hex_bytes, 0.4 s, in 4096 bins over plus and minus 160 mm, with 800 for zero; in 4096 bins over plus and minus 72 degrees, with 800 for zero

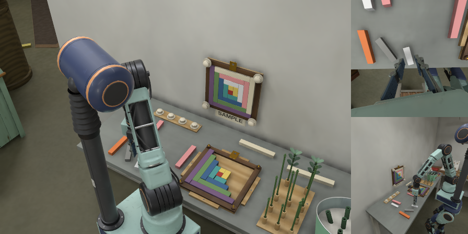R -190 1133 1092, 1 100 0, 95 -1 -32, 35. Base. Camera 1205, -2 65 76, 100 3 0

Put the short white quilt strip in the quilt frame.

7FE7D3864800800800BF9800800800
